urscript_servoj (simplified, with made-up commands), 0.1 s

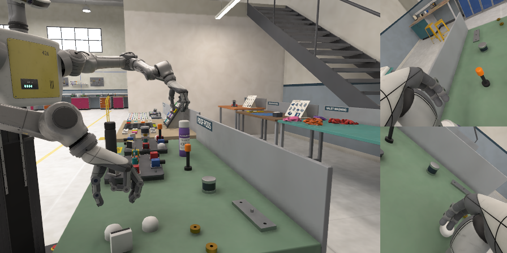R joints 45 65 -69 106 49 -37 32, 639 -275 79, 0 0 -100, 84 54 0, 61, tips 12 12 134, 25 89 135, 6 89 135, -11 44 71. L joints 50 92 -62 124 66 -42 36, 586 391 259, 0 0 -100, -94 35 0, 45, tips 14 -20 134, 26 -81 136, 7 -82 136, -11 -43 71. Torso joints 765. Base. Camera 982 -786 349, -27 95 -15, 96 27 -1
right: servoj([0.7811, 1.1267, -1.2072, 1.8575, 0.8472, -0.6438, 0.5586])
right: rq_move(106)
right: set_thumb([0.012, 0.012, 0.134])
right: set_index([0.025, 0.089, 0.135])
right: set_middle([0.006, 0.089, 0.135])
right: set_ring([-0.011, 0.044, 0.071])
left: servoj([0.8695, 1.6128, -1.0741, 2.1625, 1.1590, -0.7317, 0.6351])
left: rq_move(145)
left: set_thumb([0.014, -0.020, 0.134])
left: set_index([0.026, -0.081, 0.136])
left: set_middle([0.007, -0.082, 0.136])
left: set_ring([-0.011, -0.043, 0.071])
set_torso([0.765])
set_base([0.000, 0.000, 0.0000])

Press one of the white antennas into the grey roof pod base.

right: servoj([0.7919, 1.1449, -1.2279, 1.7784, 0.9421, -0.5731, 0.4564])
right: rq_move(105)
left: set_thumb([0.013, -0.020, 0.135])
left: set_index([0.026, -0.082, 0.136])
left: set_middle([0.008, -0.082, 0.135])
left: set_ring([-0.011, -0.044, 0.070])
set_base([0.000, 0.000, -0.0004])
